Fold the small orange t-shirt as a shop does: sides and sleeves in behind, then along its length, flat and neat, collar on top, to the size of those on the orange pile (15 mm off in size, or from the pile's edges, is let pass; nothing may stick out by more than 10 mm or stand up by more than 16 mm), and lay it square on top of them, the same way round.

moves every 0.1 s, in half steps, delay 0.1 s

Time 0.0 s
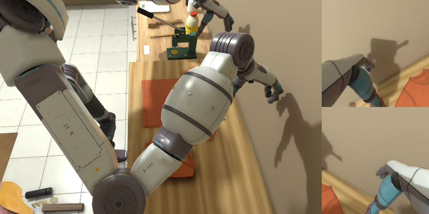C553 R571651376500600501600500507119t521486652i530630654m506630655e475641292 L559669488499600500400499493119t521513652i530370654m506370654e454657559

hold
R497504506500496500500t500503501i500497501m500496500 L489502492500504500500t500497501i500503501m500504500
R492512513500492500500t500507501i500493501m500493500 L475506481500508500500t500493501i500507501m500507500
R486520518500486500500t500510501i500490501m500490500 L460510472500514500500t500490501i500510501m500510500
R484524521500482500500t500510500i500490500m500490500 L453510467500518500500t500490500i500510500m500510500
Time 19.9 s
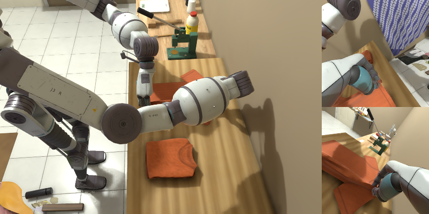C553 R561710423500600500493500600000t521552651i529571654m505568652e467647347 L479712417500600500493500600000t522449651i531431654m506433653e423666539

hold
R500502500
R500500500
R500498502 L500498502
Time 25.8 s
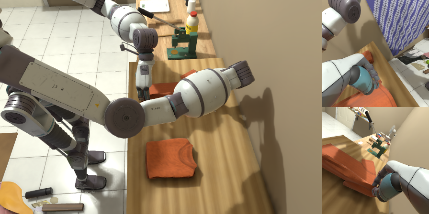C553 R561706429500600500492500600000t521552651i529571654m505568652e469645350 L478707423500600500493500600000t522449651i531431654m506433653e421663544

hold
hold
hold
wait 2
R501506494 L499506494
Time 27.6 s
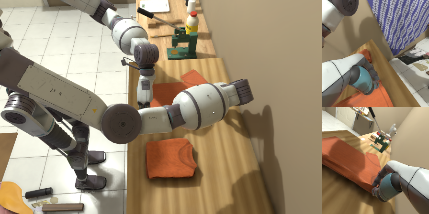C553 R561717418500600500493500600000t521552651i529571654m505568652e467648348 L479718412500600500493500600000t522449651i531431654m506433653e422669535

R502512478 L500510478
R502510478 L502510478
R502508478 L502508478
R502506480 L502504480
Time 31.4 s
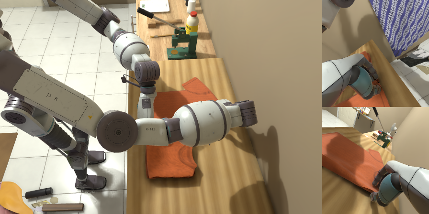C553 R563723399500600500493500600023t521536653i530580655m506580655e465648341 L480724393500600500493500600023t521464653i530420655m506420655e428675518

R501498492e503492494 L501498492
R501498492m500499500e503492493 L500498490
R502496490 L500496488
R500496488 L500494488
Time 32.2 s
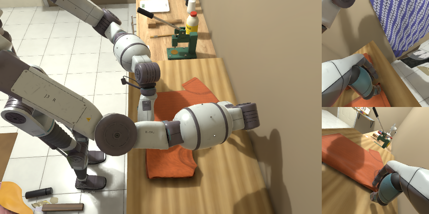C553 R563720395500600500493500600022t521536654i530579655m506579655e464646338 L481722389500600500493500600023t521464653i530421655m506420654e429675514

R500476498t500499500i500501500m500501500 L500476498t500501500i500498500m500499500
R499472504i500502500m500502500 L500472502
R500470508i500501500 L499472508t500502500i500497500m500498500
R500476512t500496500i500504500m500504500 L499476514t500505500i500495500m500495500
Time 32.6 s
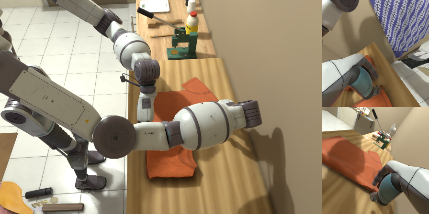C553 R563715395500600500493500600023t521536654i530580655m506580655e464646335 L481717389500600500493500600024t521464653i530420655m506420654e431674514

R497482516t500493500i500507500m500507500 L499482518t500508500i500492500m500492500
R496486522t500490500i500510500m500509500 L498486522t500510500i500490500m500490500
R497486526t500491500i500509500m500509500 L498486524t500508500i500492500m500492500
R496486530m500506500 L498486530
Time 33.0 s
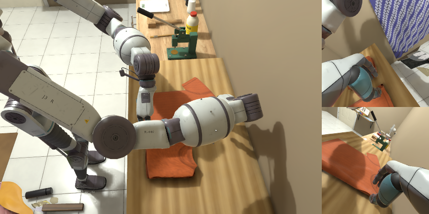C553 R563711397500600500493500600034t521531654i530585655m506586655e465645335 L480713392500600500493500600037t521471653i530413655m506413654e431672518

R494488531 L498488532
R495488536 L497490536
R495490540 L497490540
R494492544 L496492544
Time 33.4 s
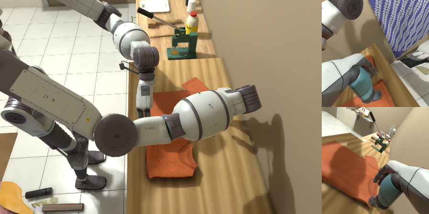C553 R562708405500600500493500600049t521524654i530593655m506593655e465645337 L480710399500600500493500600050t521477653i530407655m506407654e429670524

R493494548 L495496548
R493498550e508498520 L495498550
R494498552e508498522 L495498550
R494500554e507502526 L496500552
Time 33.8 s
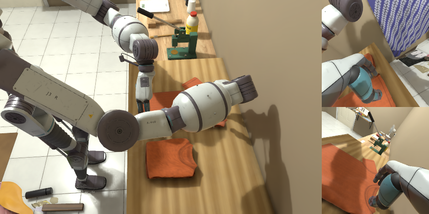C553 R560707415500600500493500600049t521523654i530593655m506593655e466645341 L479708409500600500493500600050t521477653i530407655m506407654e426668533

R492506553 L496504554
R494504552 L496504554
R494504554 L496504552
R493506550 L497506550
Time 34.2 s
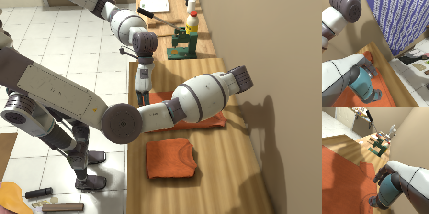C553 R559707427500600500493500600049t521523654i530593655m506593655e468646347 L478709421500600500493500600050t521477653i530407655m506407654e421665542

R494508546 L496508544
R497504526 L497506526
L499502508
hold
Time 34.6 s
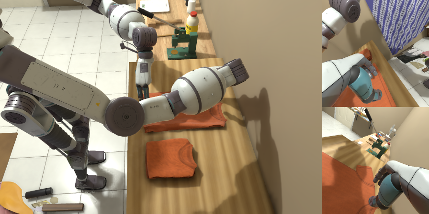C553 R558708436500600500493500600049t521523654i530593655m506593655e468647353 L477710430500600500493500600050t521477653i530407655m506407654e416663549

R500500498
L500500500
hold
R500500502
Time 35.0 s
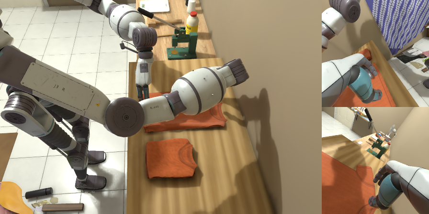C553 R558708436500600500493500600049t521523654i530593655m506593655e468647353 L477710430500600500493500600050t521477653i530407655m506407654e416663549

R500500502 L500500502
hold
hold
hold
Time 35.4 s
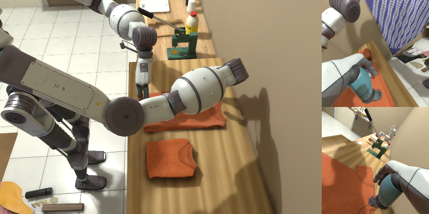C553 R558708436500600500493500600049t521523654i530593655m506593655e468647353 L477710430500600500493500600050t521477653i530407655m506407654e416662549

R500506502 L500506500
R501512504 L500514500
R501520506 L500520500
R501524506 L502522500
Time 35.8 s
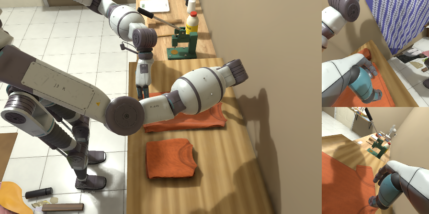C553 R558710437500600500493500600049t521523654i530593655m506593655e468647354 L477712430500600500493500600050t521477653i530407655m506407654e416663549

R501526506 L500526500
R501528506 L500530498
R500528508 L500530498
R499528506 L500528500
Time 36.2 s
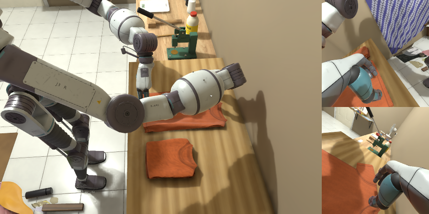C553 R558716438500600500493500600049t521523654i530593655m506593655e468649357 L477718430500600500493500600050t521477653i530407655m506407654e414664548

R499524504 L500526502
R499522504 L500524500
R502520502 L500518500
R500516502 L500516500
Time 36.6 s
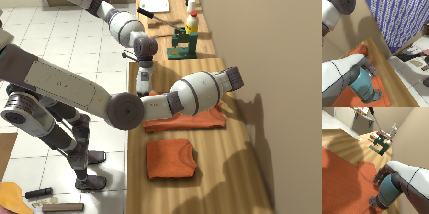C553 R558721439500600500493500600049t521523654i530593655m506593655e467650360 L477723430500600500493500600050t521477653i530407655m506407654e413666547

R500512500 L500512500
R500510500 L500508500
L500504500
hold
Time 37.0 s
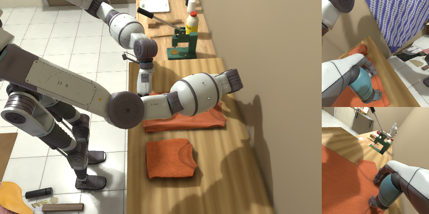C553 R558724439500600500493500600049t521523654i530593655m506593655e467650362 L477725430500600500493500600050t521477653i530407655m506407654e413667547

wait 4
R500500498
hold
L500500498
hold
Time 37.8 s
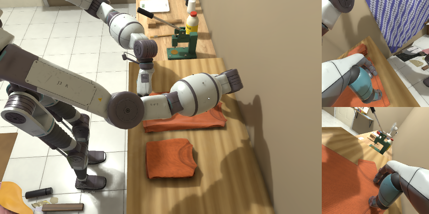C553 R558724439500600500493500600049t521523654i530593655m506593655e467650362 L477725430500600500493500600050t521477653i530407655m506407654e413667547

hold
hold
R500502500 L500502500
R500504500 L500504500
R500506500 L498506500
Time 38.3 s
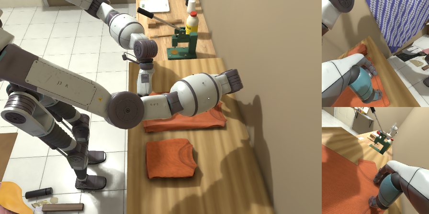C553 R558724439500600500493500600049t521523654i530593655m506593655e467650362 L477726430500600500493500600050t521477653i530407655m506407654e413667546

R500508500 L498506500
Rt500499500 L500508500
Ri500501500
R500508498 L500506502
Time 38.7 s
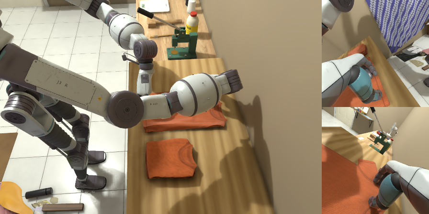C553 R558724439500600500493500600049t521523654i530592654m506593654e467650362 L477726430500600500493500600050t521477653i530407654m506407654e412667546

R500508498500498500500t501499499m500501500 Lt501500501
hold
R500506500
Ri500501500 Lt501501500
hold
Rt501500501 L500506500
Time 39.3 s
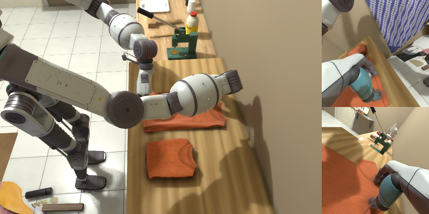C553 R558724439500600501492499600050t521522653i530593654m506593654e467651362 L477726430500600500493500600049t521477653i530407654m506407654e413667546

Ri500501501
Lt502501500
Rt500503500i500498500m500498500 Lt501500500
Rt501509499i500495499m500497500 Lt501492499i500505499m500502499
Rt501518497i500489498m500494499 Lt501484498i500510499m500505499
R500504498t502521496i500487498m500493499 Lt502478496i500513498m500507499
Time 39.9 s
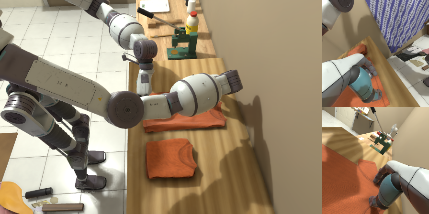C553 R558724439500600501492499600042t522528653i530589654m506591654e467651362 L477726430500600500493500600045t521474653i530410654m506408654e412667546

R500504498t501518496i500488498m500493499 L502504500t502476494i500515497m500509498
R500504498t500508498i500493499m500495499 Lt501486497i500510498m500507499
R500504500t499499501i500498500m500497500 L500504500t500499500i500503500m500504500
R500506500t499494503i500502502 Lt499507503i500498501m500502501
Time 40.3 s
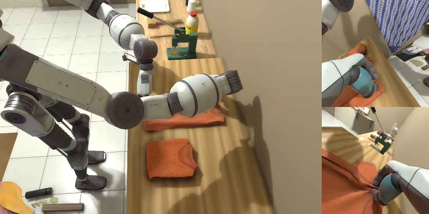C553 R558725439500600500492500600013t523547649i530577652m506583653e467651362 L477726430500600500493500600009t523450648i530425652m506417652e412667546

Rt499493502m500499501 L500504500t499508503i500497501m500501501
Rt499495502 L500506500t500507502i500497501
R500510500t500496501m500499501 L500508500t500505502i500497502m500500501
Rt500497501i500503501 Lt500505502
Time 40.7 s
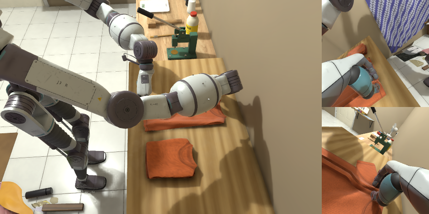C553 R558725439500600500492500600018t522540652i530577653m506581654e467650362 L477726430500600500493500600016t522458651i530423653m506419653e412667546

Rt500496501 Lt500505501i500497501m500499501
Rt500494501i500506501m500503500 L500508502t500507501i500495501m500497501
R500508500t500491501i500508501m500505500 Lt500510502i500492501m500495501
Rt500491501i500509501m500506501 Lt500510502i500492501m500495501
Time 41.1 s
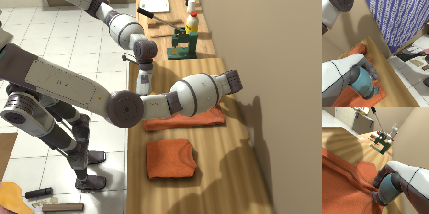C553 R558725439500600501492500600021t522538652i530578654m506582654e467650363 L477726430500600500493500600022t521462652i530421654m506418654e412667546

Rt500491501i500508501 L502506500t500509502i500493501m500495501
R502508498t500493501i500507501m500503501 Lt500509501i500495501m500496501
R502506498t500494501 L502506502t500508501i500496501
Rt500495501i500505501 L502506502t501507501
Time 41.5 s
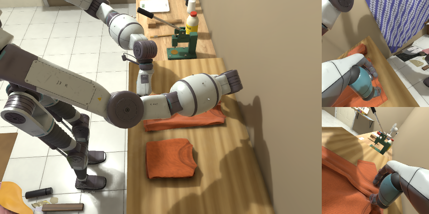C553 R558724439500600500492500600035t522531653i530586654m506586654e467650362 L477726430500600500493500600035t521469653i530414655m506414654e412667546

Rt500501500i500499500m500498500 Lt501500500i501500500
Rt500508499i500496499 Lt501493499i500504499m500502499
Rt501518497i500490498m500495499 Lt501486497i500509498m500504499
R500506500t502524494i500486497m500493498 L502504500t502480495i500512497m500506498
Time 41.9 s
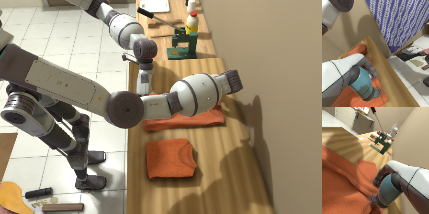C553 R558724439500600500492500600030t521533652i530584654m506585654e467651362 L477726430500600500493500600033t521468653i530415654m506414654e412667546

Rt502524492i500485496m500491497 L500504500t502476493i500515496m500508498
R500504500t501514495m500493498 L500504500t502482494i500512496m500507498
R500504500t500503500i500496500m500497500 L500504500t501491497i500507498m500505499
R500506500t500497502i500499501m500500501 L500504500t500498500i500504499m500502500
